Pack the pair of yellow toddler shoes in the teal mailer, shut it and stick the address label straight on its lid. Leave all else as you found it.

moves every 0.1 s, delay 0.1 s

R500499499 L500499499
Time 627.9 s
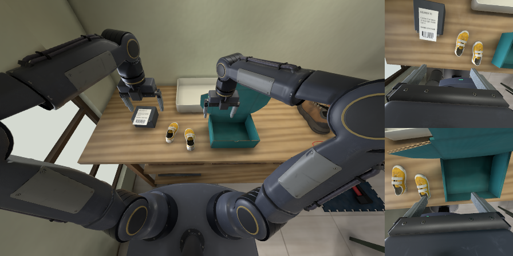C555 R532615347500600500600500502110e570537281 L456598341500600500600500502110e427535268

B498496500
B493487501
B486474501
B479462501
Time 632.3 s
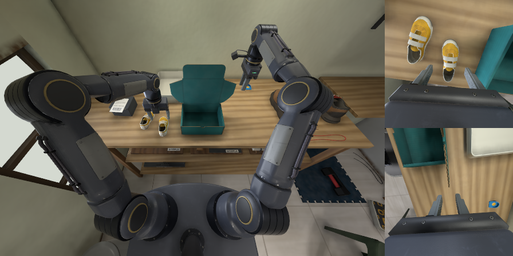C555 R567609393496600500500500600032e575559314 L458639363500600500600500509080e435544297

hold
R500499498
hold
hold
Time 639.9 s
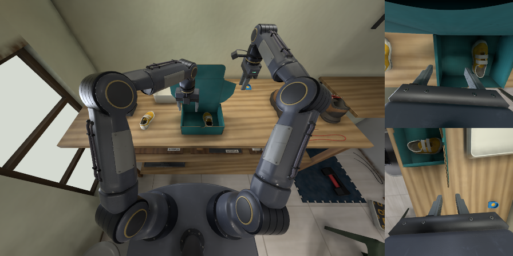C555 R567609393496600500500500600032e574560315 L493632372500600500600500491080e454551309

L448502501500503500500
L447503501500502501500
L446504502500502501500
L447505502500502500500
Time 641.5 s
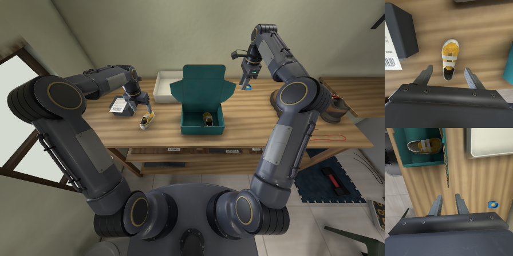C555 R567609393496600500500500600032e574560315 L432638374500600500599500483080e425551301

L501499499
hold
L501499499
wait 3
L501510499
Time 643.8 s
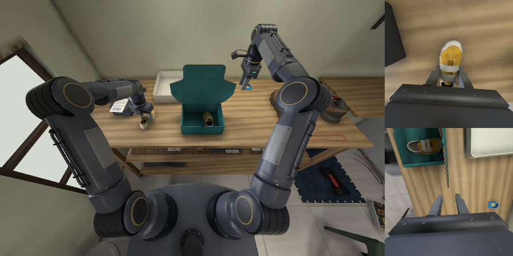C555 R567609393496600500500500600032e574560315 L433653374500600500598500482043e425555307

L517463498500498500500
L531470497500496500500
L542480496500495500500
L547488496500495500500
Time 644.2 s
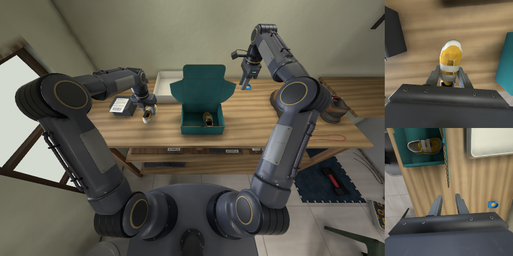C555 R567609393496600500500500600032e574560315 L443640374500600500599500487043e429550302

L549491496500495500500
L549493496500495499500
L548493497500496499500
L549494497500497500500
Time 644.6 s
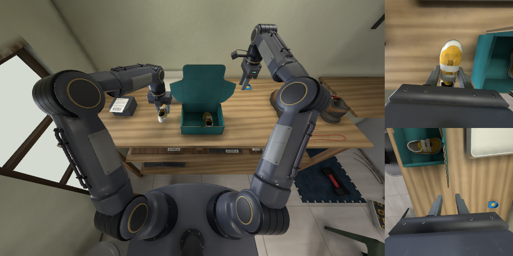C555 R567609393496600500500500600032e574560315 L464636372500600500600500494043e438548303

L550493496500497500500
L549493496500497500500
L547494497500498500500e522506509
L547495497500498499500
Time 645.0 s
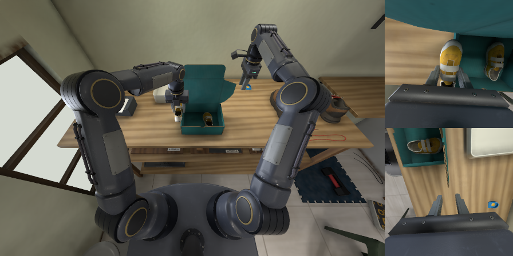C555 R567609393496600500500500600032e574560315 L486633371499600500600501499043e448549306

L543495497
L534495498
L522497498500499500500
L511498498
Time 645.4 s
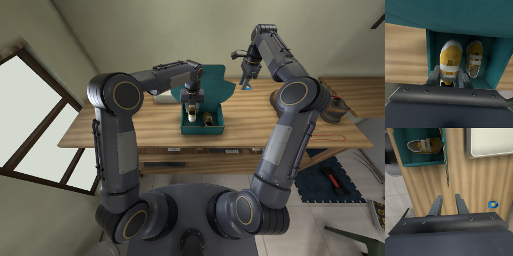C555 R567609393496600500500500600032e574560315 L503632371500600500600500500043e458552309

L503499499
hold
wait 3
L498499499
hold
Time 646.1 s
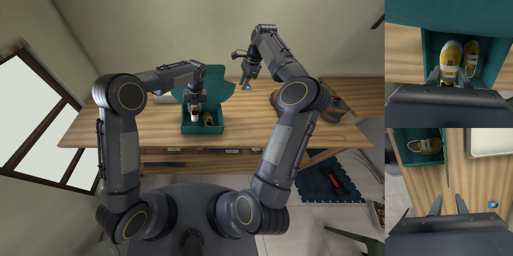C555 R567609393496600500500500600032e574560315 L505632371500600500600500501043e460552309

hold
hold
L499510500
L499522501
L499533502
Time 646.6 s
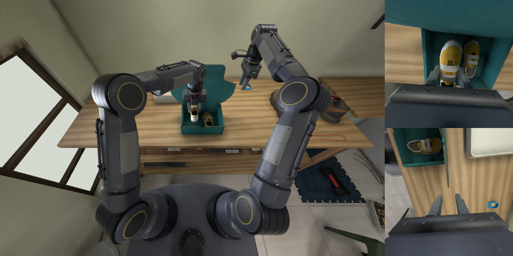C555 R567609393496600500500500600032e574560315 L504633371500600500600500501043e460553310

L499537502
L499533501501500500500
L499525500
L499518500
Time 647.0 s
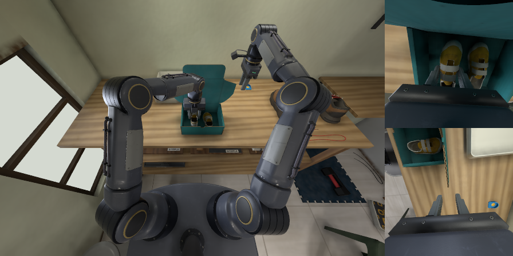C555 R567609393496600500500500600032e574560315 L504648372500600500600500501043e461557314

L499514499500500500521
L500508499
L500504499
hold
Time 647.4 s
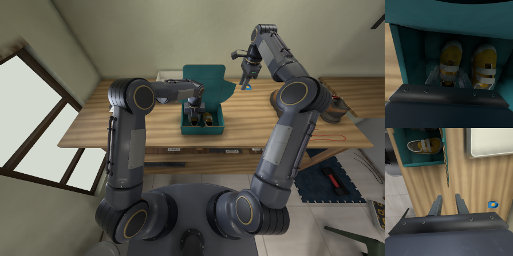C555 R567609393496600500500500600032e574560315 L504655372500600500600500501043e463560316

hold
hold
hold
hold
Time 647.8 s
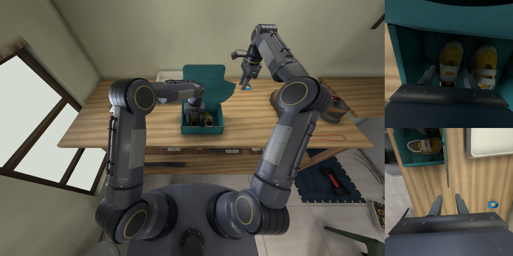C555 R567609393496600500500500600032e574560315 L504655372500600500600500501064e463560316

hold
L499488498
L499474497
L499461496
L497453496500501500494
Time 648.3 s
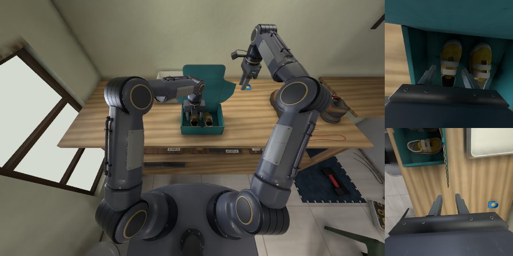C555 R567609393496600500500500600032e574560315 L504648371500600500600500501064e462558314

L486452498500506500500
L473456501500511500486
L462462503500515500500
L458468504500517500487
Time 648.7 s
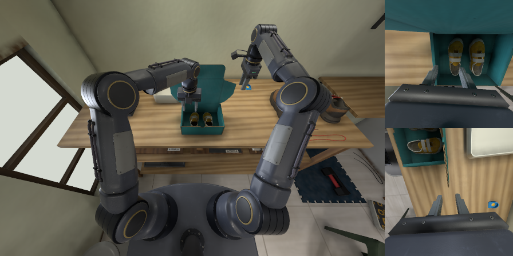C555 R567609393496600500500500600032e574560315 L496628371500600500599500489050e456551308

L456471505500518500500
L459474505500518499492
L465477505500518499500
L469481506501519500500
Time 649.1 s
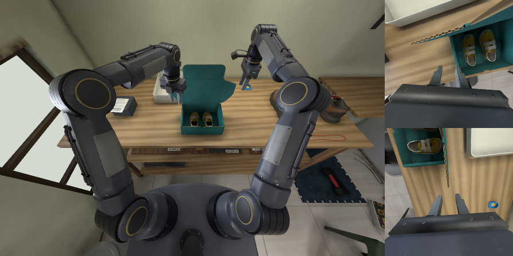C555 R567609393496600500500500600032e574560315 L478616374501600500593499463032e444548304

L476486507501519500500
L481488508500518500500
L485491509500518500500
L489493509500519500500
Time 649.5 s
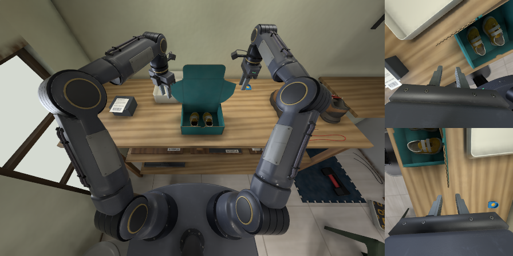C555 R567609393496600500500500600032e574560315 L468610377502600501579499438032e439548303

L492496509501519500500
L495498510501519500500
L496499510501519500500
L498500510500518500500
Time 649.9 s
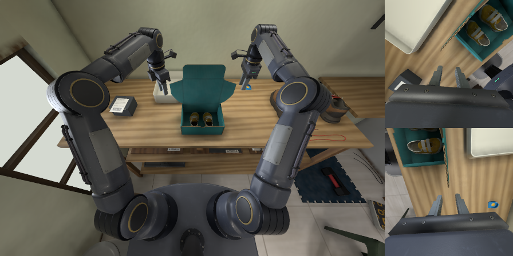C555 R567609393496600500500500600032e574560315 L465609382502600501558499418032e438551307

L498500510500518500500
L497500510501518500500
L497499509501518500500
L498499509501519499500
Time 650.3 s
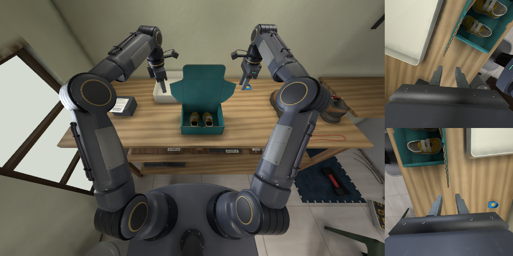C555 R567609393496600500500500600032e574560315 L464609387503600501533500406032e439555311

L498500509500518499500
L497500509500517500500
L498499507501513500500
L499499504501509500500
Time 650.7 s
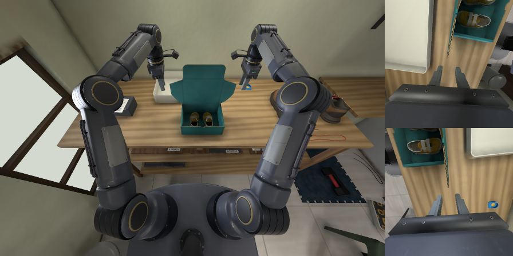C555 R567609393496600500500500600032e574560315 L463609391503600500507500400032e440559316

L499499501
L500500500500501500500
hold
hold
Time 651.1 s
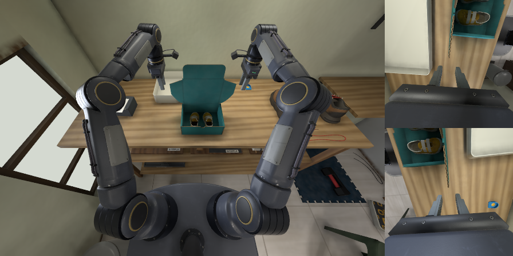C555 R567609393496600500500500600032e574560315 L463609392504600500501500400032e440561317

R492502499 L506502499
R485505499500500500492 L514506500500500500492
R480508500 L520509500
R477509500 L523510499
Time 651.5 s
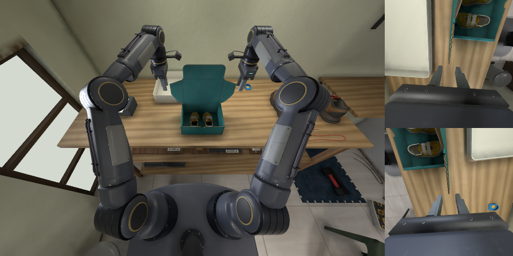C555 R562611393496600500500500600032e573560315 L467611393504600500501500400032e442561318

R481507499 L518508499
R487505498501500500492 L513505499500500500492
R493503498 L507503498
R497500499500500500492 L503501498501500500493
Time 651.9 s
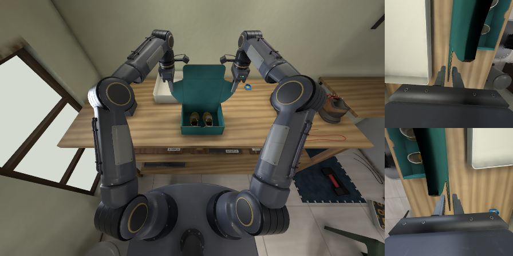C555 R555614393496600500500500600017e571559315 L475614393503600500501500400016e446563319

L501500499
R499500499500500500496 L500499499500500500497
L500499499
R499500499500500500497 L500499499500500500497
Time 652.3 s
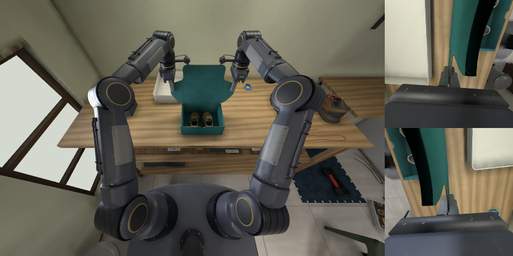C555 R555614393496600500500500600003e571559316 L475614393503600500501500400003e446562319

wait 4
L501499498
hold
hold
R499500496500504500500 L501499497500497500500
R499500494500508500500 L501499495500492500500
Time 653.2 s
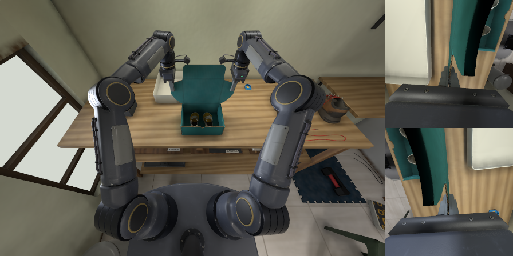C555 R555614393496600500500500600002e571559316 L475614393503600500501500400002e446562319

R498500492500513500500 L502499492500487500500
R498500491500516500500 L502499491500483500500
R497500491500518500500 L503499490500482499500
R497500490499519500500 L503499490499481499500
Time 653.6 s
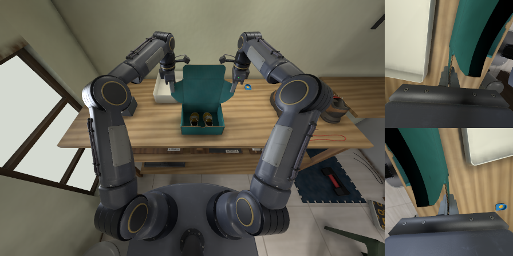C555 R555614391496600501517499598002e571556313 L475614390503600501519501402002e445559317

R496500491499518500500 L504499491499482500500e498497496
R496500491500518500500 L505499491500481500500
R495500491500519500500 L505499491500481500500
R494500491500519500500 L506499491500481500500
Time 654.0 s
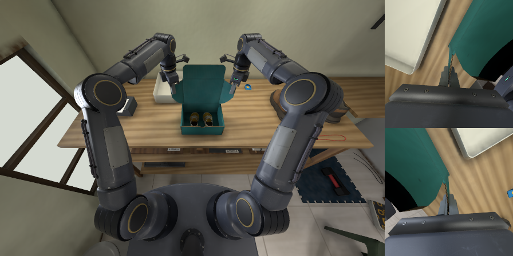C555 R553614387497600502544500590002e571553309 L477615387503600502545501411002e444556314

R494500492499519500500 L506499491500482500500
R493500492499519500500 L506499492499482500500
R493500492500518500500 L507499493500481500500
R492500492500519500500 L507499492500481500500
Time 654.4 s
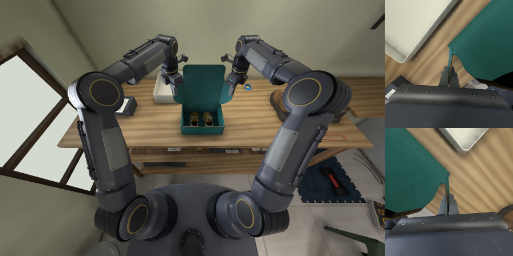C555 R551614384497600503567500574002e570550306 L479614384502600503568500426002e445554311

R492500492500519500500 L508499492500481500500
R492500493501518500500 L508500493501481499500
R492501493502518500500 L508500493502482499500
R491501492502519501500 L508500492503482499500
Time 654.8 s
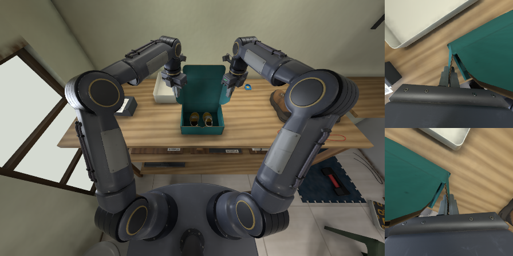C555 R548614382498600505585499552002e568547303 L482615381502600504586501449002e446551308

R491502492503518501500 L508501493503482499500
R491502492504518501500 L508501493504482499500
R492503492505517501500 L508502492506483499500
R492504492507517502500 L508503491507483498500
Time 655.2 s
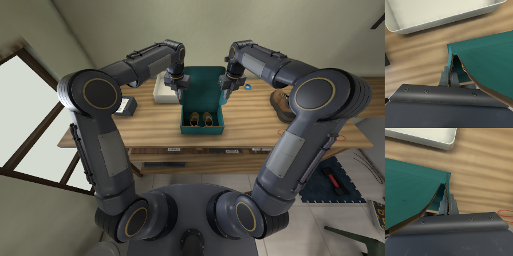C555 R545615379499599510596498527002e567544298 L485615379501600510597502474002e448548304

R492505491509516502500 L508504491509485498500
R493506490510514503500 L507505491511486498500
R494508489513511502500 L505507489513488498500
R496511488515508502500 L504510488515492498500
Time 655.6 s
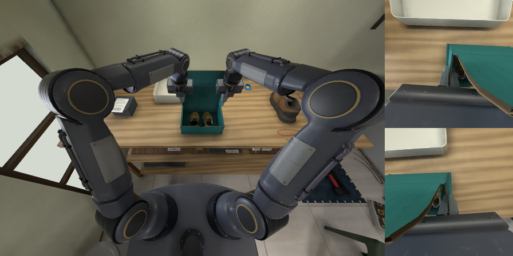C555 R542617375500597524600500503002e567540290 L489618375500597523600500498002e448543297

R498512488516505502500 L502511488517496499500
R500513488517502501500 L500512489517498500500
R501514489517500499500 L499513490517499500500
R501513490516499499500 L498513491516501501518
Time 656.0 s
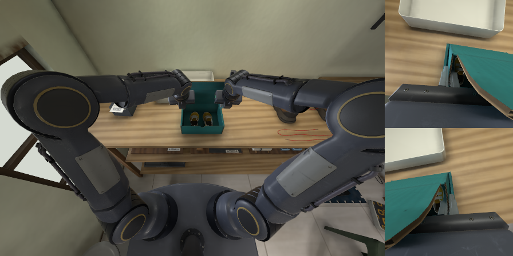C555 R541623371500588547600503495002e570536279 L490623371499588547600498506002e448537286

R501511493513499499500 L499510492513501501500
R500507494509499499500 L499506494509501501500
R500503496 L500502497
L500500499501500500500
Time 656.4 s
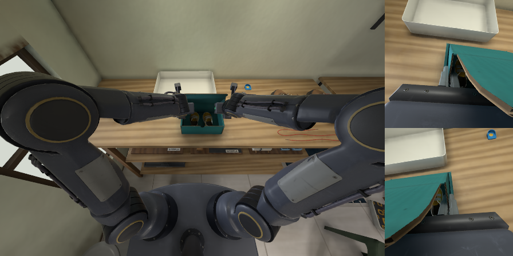C555 R541627368500577564600502498002e568534275 L489628368500577564600498503002e453535280

R500500500
hold
hold
hold
L499491491
